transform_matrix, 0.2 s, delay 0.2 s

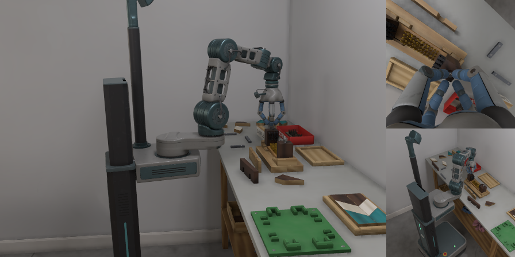R 541 76 1015, 0 0 -100, 37 93 0, 19, tips 0 -19 158, 18 0 157, 0 19 157, -18 0 157. Base. Camera -193 -1597 1407, 21 95 -22, 98 -22 -3
matrix: -0.931 0.365 -0.002 0.541 0.365 0.931 -0.002 0.076 0.001 -0.003 -1.000 1.015; gripper: 0.019; thumb: 0.000 -0.019 0.158; index: 0.018 0.000 0.157; middle: 0.000 0.019 0.157; ring: -0.018 0.000 0.157
base: 0.000 0.000 0.000

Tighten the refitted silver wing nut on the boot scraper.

matrix: -0.931 0.365 -0.002 0.541 0.365 0.931 -0.002 0.075 0.001 -0.003 -1.000 0.995; index: 0.019 0.000 0.157; middle: 0.000 0.019 0.158; ring: -0.019 0.000 0.157
